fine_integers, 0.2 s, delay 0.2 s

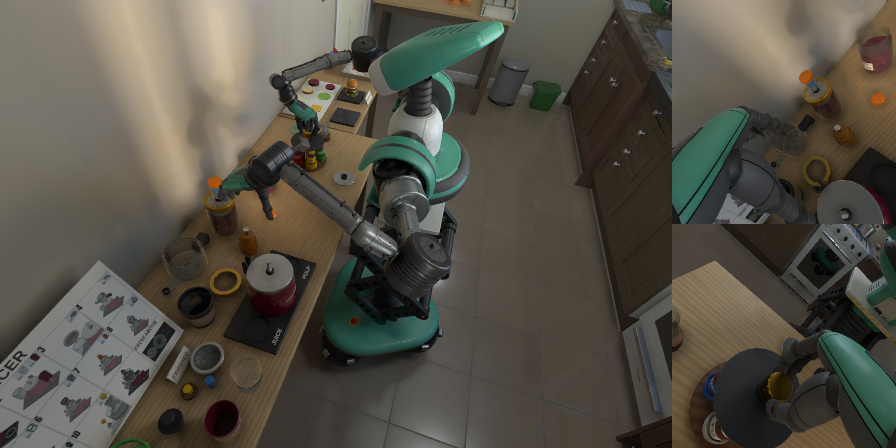R 444 -221 142, -1 0 -100, -100 -7 1, 29, tips 15 25 124, 24 70 126, 6 69 125, -10 40 65, -21 39 59. L 345 391 355, 0 0 -100, -94 34 0, 96, tips 15 12 123, 21 -106 124, 4 -106 125, -13 -107 122, -28 -104 102. Base. Camera -7 931 996, 17 -64 -75, -95 -31 6
44358,-22118,14154,23000,-21348,-104,2895,1511,2543,12450,2383,6960,12578,646,6916,12538,-971,4022,6545,-2122,3908,5930,34492,39138,35518,18053,-25700,16,9600,1508,1212,12304,2106,-10572,12421,372,-10585,12533,-1252,-10686,12156,-2813,-10443,10218,0,0,0

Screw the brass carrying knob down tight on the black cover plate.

44364,-22102,13636,21149,-23181,-104,1219,1707,4621,11832,2205,5702,12258,541,5747,12119,-965,4007,6134,-1997,3911,5507,34506,39130,35494,18051,-25702,16,9600,1510,1201,12308,2106,-10572,12421,355,-10611,12572,-1252,-10686,12156,-2813,-10443,10218,5,7,1
